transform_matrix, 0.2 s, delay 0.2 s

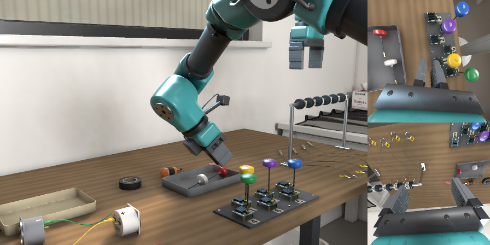R 657 -258 328, 0 0 -100, 0 100 0, 94. L 684 69 116, -25 -60 -76, -94 34 4, 14. Camera 117 720 357, 72 -67 -18, -68 -73 -1
right matrix: -1.000 0.000 0.000 0.657 0.000 1.000 0.000 -0.258 0.000 0.000 -1.000 0.328; gripper: 0.094
left matrix: -0.237 -0.939 -0.247 0.684 -0.728 0.341 -0.595 0.069 0.644 0.039 -0.764 0.116; gripper: 0.014

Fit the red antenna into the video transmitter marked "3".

left matrix: -0.231 -0.965 -0.127 0.726 -0.888 0.262 -0.379 0.017 0.399 0.026 -0.917 0.110
